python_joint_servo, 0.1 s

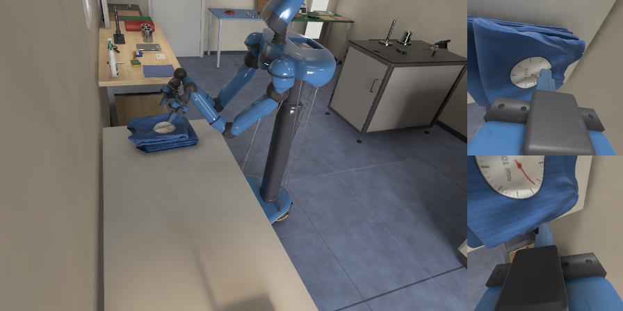R joints -4 30 109 2 -108 -96, 643 -173 174, 51 6 -86, 84 17 52, 0. L joints -27 31 106 -14 -109 119, 608 4 173, 52 -1 -86, 84 18 51, 0. Torso joints 583. Base. Camera 682 1501 1061, -24 -76 -60, -97 23 10
right.servo_j([-0.065, 0.520, 1.907, 0.027, -1.883, -1.675])
right.gripper.move(0.000)
left.servo_j([-0.469, 0.548, 1.853, -0.237, -1.894, 2.084])
left.gripper.move(0.000)
torso.move(0.583)
base.move(0.000, 0.000, 0.000)

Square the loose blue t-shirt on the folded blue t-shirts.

right.servo_j([-0.063, 0.481, 1.970, 0.029, -1.896, -1.676])
right.gripper.move(0.040)
left.servo_j([-0.486, 0.508, 1.913, -0.253, -1.907, 2.088])
left.gripper.move(0.040)
